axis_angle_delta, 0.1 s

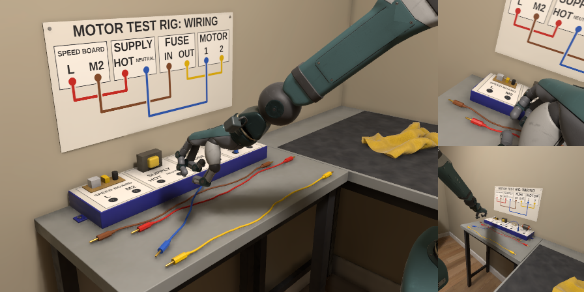R 559 99 106, 25 38 -89, 94 -33 12, 11, tips 18 28 106, 18 65 108, 6 44 74. Base. Camera 143 715 459, 46 -82 -35, -87 -49 0

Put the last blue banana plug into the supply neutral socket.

position: -0.2 4.8 -3.7; rotation: 0.14 0.82 0.56 6.7; gripper: 1.1; thumb: 0.0 0.0 0.0; index: 0.0 0.0 0.0; middle: 0.0 0.0 0.0
base: 0.0 0.0 0.0
